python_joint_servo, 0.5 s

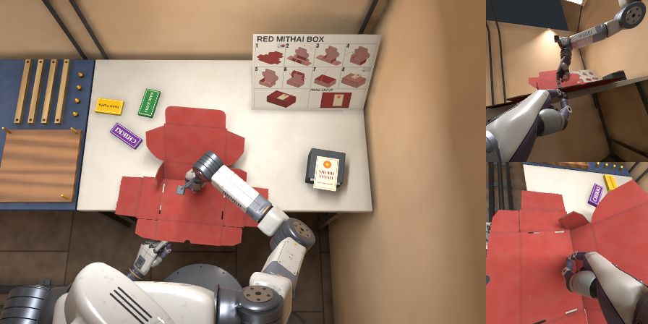R joints 31 21 -56 90 44 -81 7, 432 -55 854, -42 -22 -88, 60 66 -45, 0, tips 33 78 95, 29 110 121, 5 40 64, -10 37 58, -22 38 54. L joints -24 0 0 57 137 -67 -137, 265 63 731, 50 -69 -52, -63 12 -77, 0, tips 32 -78 95, 29 -109 121, 6 -40 64, -10 -38 59, -22 -38 55. Torso joints 846. Base. Camera 131 -194 2188, 29 0 -96, 0 -100 0
right.servo_j([0.544, 0.365, -0.969, 1.563, 0.768, -1.417, 0.122])
right.gripper.move(0.000)
right.move_thumb(0.033, 0.078, 0.095)
right.move_index(0.029, 0.110, 0.121)
right.move_middle(0.005, 0.040, 0.064)
right.move_ring(-0.010, 0.037, 0.058)
right.move_little(-0.022, 0.038, 0.054)
left.servo_j([-0.412, -0.005, -0.007, 0.991, 2.398, -1.163, -2.383])
left.gripper.move(0.000)
left.move_thumb(0.032, -0.078, 0.095)
left.move_index(0.029, -0.109, 0.121)
left.move_middle(0.006, -0.040, 0.064)
left.move_ring(-0.010, -0.038, 0.059)
left.move_little(-0.022, -0.038, 0.055)
torso.move(0.846)
base.move(0.000, 0.000, 0.000)

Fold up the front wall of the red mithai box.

right.servo_j([0.549, 0.465, -1.041, 1.652, 0.865, -1.373, -0.166])
right.move_index(0.028, 0.110, 0.121)
right.move_little(-0.022, 0.037, 0.054)
left.servo_j([-0.415, -0.005, -0.007, 0.997, 2.398, -1.161, -2.381])
left.move_index(0.029, -0.110, 0.121)
left.move_middle(0.006, -0.041, 0.064)
left.move_ring(-0.010, -0.038, 0.058)
left.move_little(-0.022, -0.037, 0.055)
torso.move(0.845)
